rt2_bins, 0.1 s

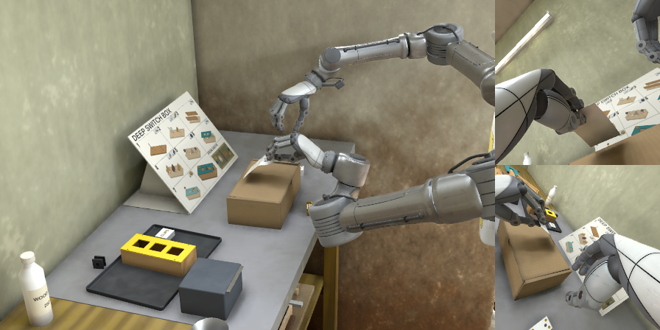R 747 -316 1068, 13 22 -97, 62 74 25, 40, tips 14 23 134, 25 79 135, 7 78 135, -12 79 131. L 717 -127 1061, 91 17 -39, -37 -13 -92, 0, tips 18 -45 133, 25 -56 135, 7 -58 135, -11 -53 130. Base. Camera 34 1345 1803, 42 -80 -43, -90 -44 -4

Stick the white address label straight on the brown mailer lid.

0 128 128 128 128 128 128 157 128 128 128 128 128 128 128 128 128 128 128 128 126 128 121 128 124 127 255 128 128 128 128 128 128 128 128 128 128 128 128 128 128 128
